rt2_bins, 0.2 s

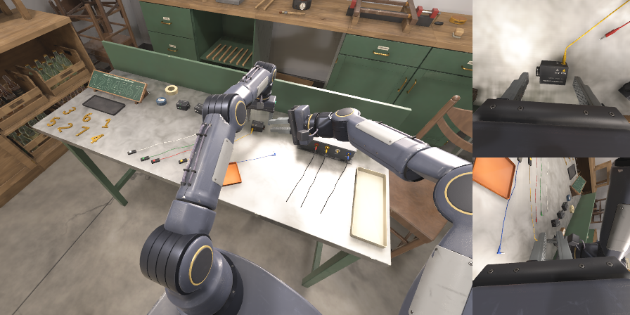R 540 241 188, -2 88 -47, 19 46 86, 18. L 674 365 50, 1 1 -100, -35 94 0, 80. Camera 37 44 685, 51 35 -79, 57 -82 0

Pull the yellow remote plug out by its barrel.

0 128 128 128 128 128 128 213 129 128 112 128 128 128 70
